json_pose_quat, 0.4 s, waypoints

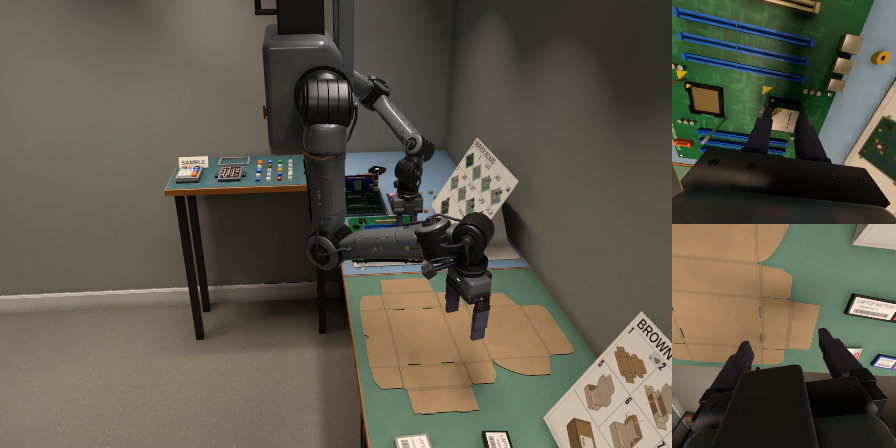R 313 -448 171, 0 0 -100, 24 -97 0, 94. L 327 209 51, 0 0 -100, 100 -2 0, 33. Base. Camera -44 -1410 897, 8 89 -45, 100 -9 -1
{"right": {"position": [0.313, -0.448, 0.171], "rotation": [0.002, 0.993, 0.121, 0.001], "gripper": 0.094}, "left": {"position": [0.327, 0.209, 0.051], "rotation": [0.001, 0.715, 0.699, 0.001], "gripper": 0.033}, "base": [0.000, 0.000, 0.000]}

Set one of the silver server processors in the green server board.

{"right": {"position": [0.313, -0.447, 0.171]}, "left": {"position": [0.326, 0.210, 0.041], "gripper": 0.027}}
